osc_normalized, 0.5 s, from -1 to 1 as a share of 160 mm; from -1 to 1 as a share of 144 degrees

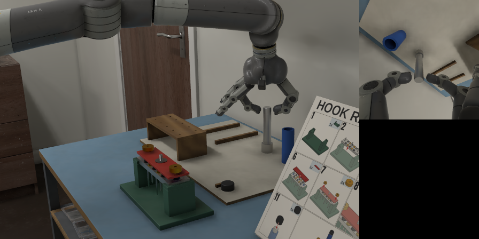R 861 -125 124, 21 18 -96, -65 76 0, 32, tips 0 -29 158, 30 125 157, 0 26 160, -30 125 157. Base. Camera -24 -1138 540, 49 82 -31, 85 -53 -5

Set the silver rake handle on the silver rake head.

[-0.004, -0.001, -0.312, 0.000, 0.000, 0.000, 0.58, 0.000, 0.000, 0.000, 0.000, 0.000, 0.000, 0.000, 0.000, 0.000, 0.000, 0.000, 0.000, 0.000, 0.000, 0.000]
